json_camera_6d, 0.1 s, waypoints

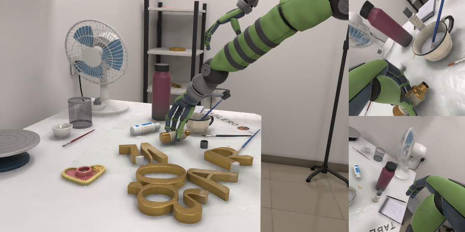R 202 -267 1317, -3 96 28, -97 -10 22, 118, tips 15 -28 141, 23 110 144, 6 110 144. L 3 59 1074, -33 94 12, 46 27 -85, 31, tips 14 -18 147, 23 -65 144, 6 -65 144. Camera 387, 4 -96 -28
{"right": {"position": [0.202, -0.267, 1.317], "rotation": [-0.243, 0.264, -0.933, -0.969, -0.099, 0.225], "gripper": 0.118, "thumb": [0.015, -0.028, 0.141], "index": [0.023, 0.110, 0.144], "middle": [0.006, 0.110, 0.144]}, "left": {"position": [0.003, 0.059, 1.074], "rotation": [0.825, 0.224, 0.519, 0.458, 0.274, -0.846], "gripper": 0.031, "thumb": [0.014, -0.018, 0.147], "index": [0.023, -0.065, 0.144], "middle": [0.006, -0.065, 0.144]}}

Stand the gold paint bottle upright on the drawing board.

{"right": {"position": [0.203, -0.267, 1.317], "rotation": [-0.244, 0.264, -0.933, -0.969, -0.100, 0.225], "gripper": 0.118, "thumb": [0.015, -0.028, 0.141], "index": [0.023, 0.110, 0.144], "middle": [0.006, 0.110, 0.144]}, "left": {"position": [-0.007, 0.041, 1.055], "rotation": [0.822, 0.234, 0.520, 0.460, 0.265, -0.847], "gripper": 0.017, "thumb": [0.016, -0.035, 0.147], "index": [0.021, -0.052, 0.140], "middle": [0.006, -0.059, 0.141]}}
